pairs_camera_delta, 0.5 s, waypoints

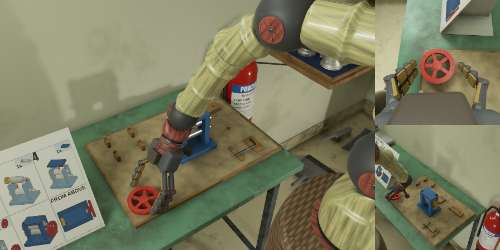R -123 211 1039, -40 86 32, -60 -51 61, 114. Base. Camera 880, -2 -76 -65

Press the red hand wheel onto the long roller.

position x=+0 y=+0 z=+0 rotation rx=+0.2 ry=+0.0 rz=+0.0 grip=-40 | base forward=+0 left=+0 turn_left=+0.0
